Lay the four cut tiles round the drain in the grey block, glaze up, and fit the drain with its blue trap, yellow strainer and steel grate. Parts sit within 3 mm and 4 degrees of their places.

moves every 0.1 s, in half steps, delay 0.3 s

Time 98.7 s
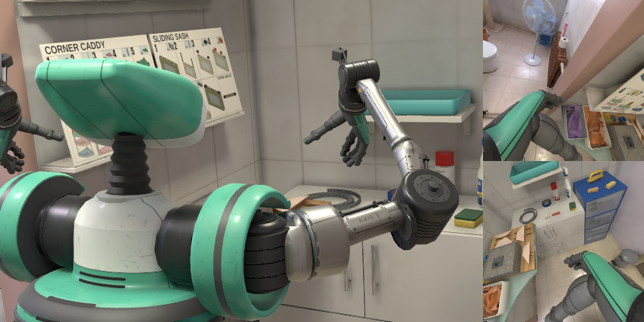C512 R541570599435568535574544551096t515488623i521606624m504606625r487607622l472604602e566576500 L386557588549557566587462469096t515512623i521394624m504394625r487393622l472396602e330571510

hold
R500494498 L500496498e501494494
R500482498e497484497 L500484498e501480484
R499468496e495468495 L497470497e499460478
R497456497502500500500e492454493 L497458497502500500500e497446478
R498446498e491444494 L499448496e496436480
R498444498e489442496 L500446498e497432486
R500450500e489448496 L500450500e496438491
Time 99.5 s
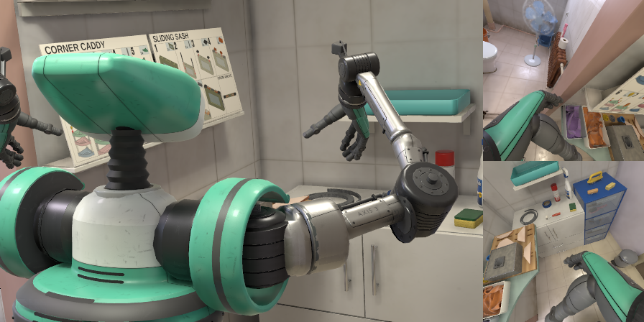C512 R541564599435567535574544551096t515488623i521606624m504606625r487607622l472604602e565570500 L385551588549557566587462468096t515512623i521394624m504394625r487393622l472396602e330564507

R502454502e491448496 L500452502e496440493
R502458502e491450496 L500456502e496442493
R500458500e493450495 L500456500e496442493
R500454500e491448496 L500454500e497442495
R500454500e493448495 L500454500e497442495
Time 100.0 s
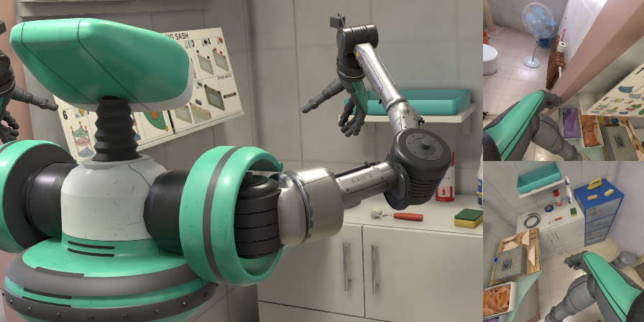C512 R541551599435567536574544552096t515488623i521606624m504606625r487607622l472604602e563556498 L385538588549557566587462468096t515512623i521394624m504394625r487393622l472396602e329548504

R500456500e493448495 L500454502e497442495
R500458502e493450495 L502456502e497442495
R500456502e493448497 L502456502e499442494
R502456502e493450497 L500456500498500500500e499442494
R502460500498500500500e495452497 L500458500e499444494
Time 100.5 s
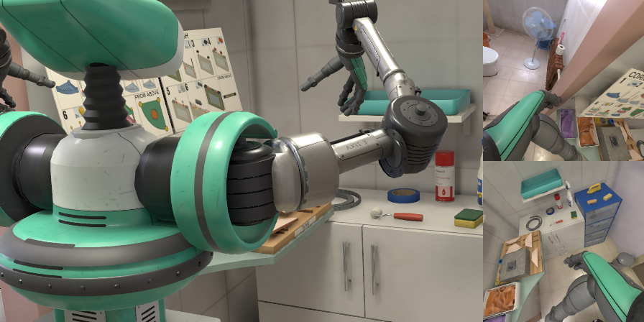C512 R541539599435567536574544552096t515488623i521606624m504606625r487607622l472604602e561543497 L385526588549557566587462468096t515512623i521394624m504394625r487393622l472396602e328533503

R500468500e497456495 L500464502e500448490
R500480502e499468494 L500476502e500460490
Le500480492
L502498500
hold
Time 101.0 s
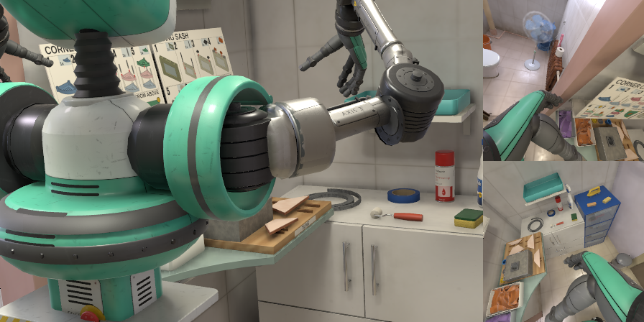C512 R541530599435568535574544551096t515488623i521606624m504606625r487607622l472604602e560532496 L385517588549557566587462469096t515512623i521394624m504394625r487393622l472396602e328519501

hold
hold
hold
R498498500500500502500
R493500504504502507500
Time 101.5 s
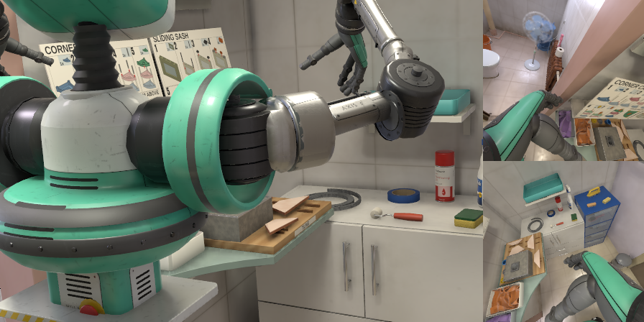C512 R541530600435568535574544551096t515488623i521606624m504606625r487607622l472604602e560531496 L386517588549557566587462469096t515512623i521394624m504394625r487393622l472396602e328519500

R487504507506504517500
R481508508510506527500e509516486
R473508510512508538500e512522479
R470508511512510548500e511530477
R467504509513514561500e513536473
R469502507511518571500e513540466
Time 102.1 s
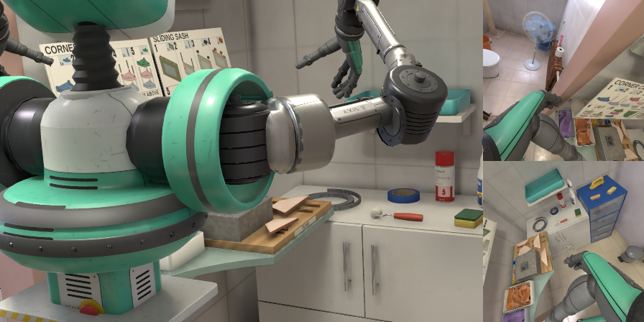C512 R537531602426553542567554551096t515488623i521606624m504606625r487607622l472604602e561535494 L386517589549557566587462469096t515512623i521394624m504394625r487393622l472396602e328519500

R472500504509520582500e514546458
R481492498505522593500e511548457
R494490493501526602500e512546448
R510492488495528611500e510544441
R527498482490530619500e507542437
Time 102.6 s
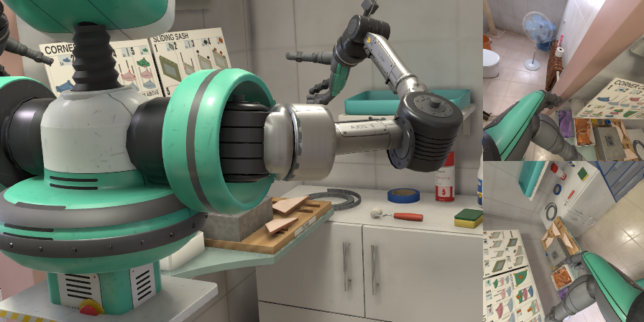C512 R529529604418495557529582549096t515488623i521606624m504606625r487607622l472604602e564546485 L386517588549557566587462469096t515512623i521394624m504394625r487393622l472396602e328519500

R544506478486532626500e505536436
R562522475481534631500e503530430
R576542472477536634500
R585564466475538634500
R585588457475542632500
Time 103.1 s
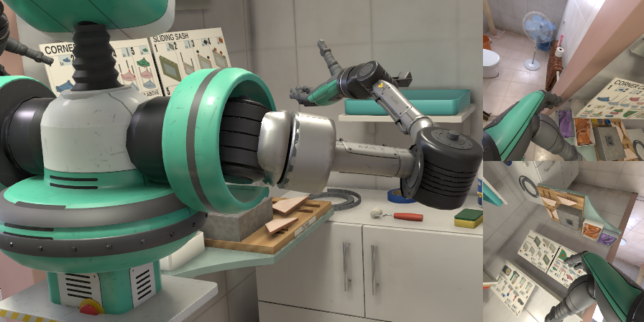C512 R540528600479441578451575543096t515488623i521606624m504606625r487607622l472604602e566555469 L386517588549557566587462468096t515512623i521394624m504394625r487393622l472396602e328519500

R583610448473546631500
R572630436472548627500
R559642424472552618500e494492442
R542648411472556608500e495484448
R528644400472560598500
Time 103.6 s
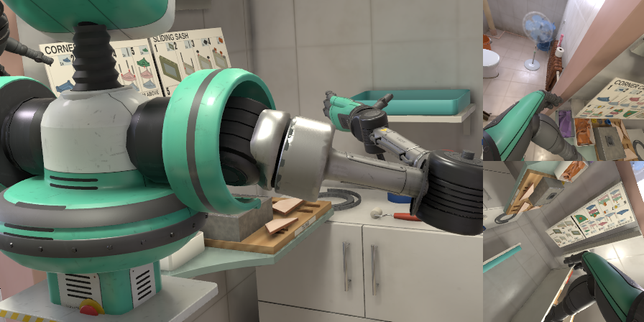C512 R564554588561489579421503561096t515488623i521606624m504606625r487607622l472604602e565558452 L386517588549557566587462469096t515512623i521394624m504394625r487393622l472396602e328519500

R514640393472562588500
R501626387471560576500
R490614386473558563500
R483596389474554551500
R480578398474550542500
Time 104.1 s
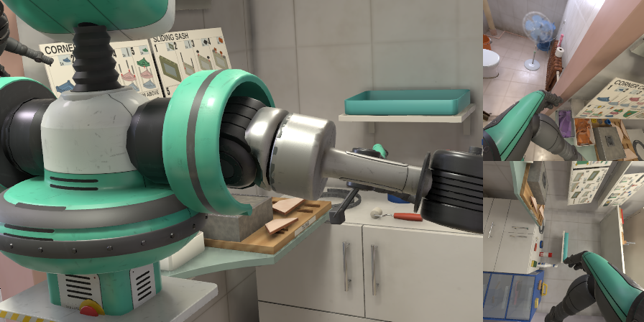C512 R570593561569563535476474594096t515488623i521606624m504606625r487607622l472604602e564552440 L386517588549557566587462469096t515512623i521394624m504394625r487393622l472396602e328519500

R479560410476542532500
R482544424480534523500
R486530442485526515500
R490518463490518510500
R494508483
